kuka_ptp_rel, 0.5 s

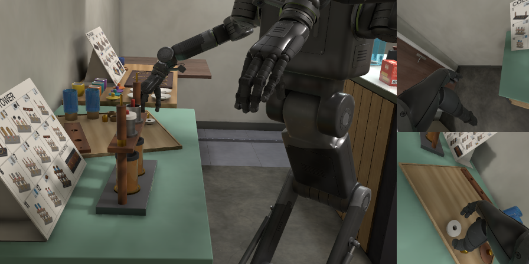R joints 107 141 -127 90 114 -43 -68, 68 -627 63, 0 0 -100, 100 2 0, 64, tips 15 7 124, 24 86 126, 7 87 125, -10 40 66, -21 39 59. L joints 114 49 -109 109 71 -66 66, 509 199 345, 0 0 -100, -100 0 0, 96, tips 15 12 123, 21 -106 124, 4 -106 125, -13 -107 122, -28 -104 102. Torso joints 376. Base. Camera 1139 632 528, -70 -65 -31, -69 72 4

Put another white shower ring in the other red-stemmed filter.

R: PTP_REL {A1 1.44, A2 -0.08, A3 -1.53, A4 -1.03, A5 -0.28, A6 0.45, A7 -0.74}
R: GRIP(64.5)
